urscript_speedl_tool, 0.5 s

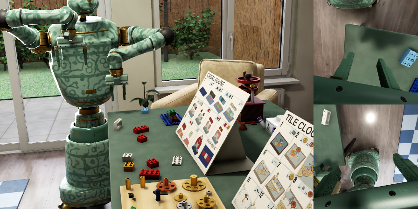R -400 260 1657, 0 100 0, -94 0 -34, 110. L -216 472 1803, 1 100 1, 100 -1 8, 48. Base. Camera 560, -1 27 96, 100 4 0

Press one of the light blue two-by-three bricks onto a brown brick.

speedl(in_tool([0.000, 0.000, 0.000, 0.00, 0.00, 0.00]), a=5) # right
rq_move(0) # right
speedl(in_tool([0.000, 0.001, 0.000, 0.00, 0.00, 0.00]), a=5) # left
rq_move(143) # left
set_base([0.022, 0.261, -0.263])
